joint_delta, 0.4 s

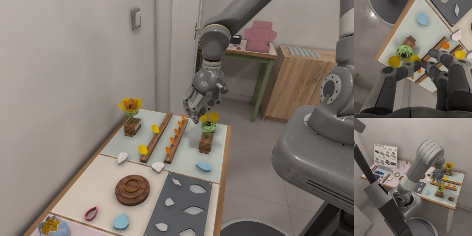R joints 59 29 65 133 -54 48 -34, 439 -9 180, 0 0 -100, 53 85 0, 0, tips 0 8 164, 30 46 178, 0 24 177, -30 46 178. Torso joints 835. Camera 138 591 602, 48 -67 -57, -80 -60 5

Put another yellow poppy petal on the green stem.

R481509478499489494509500t500502499i500501500m500490497r500501500
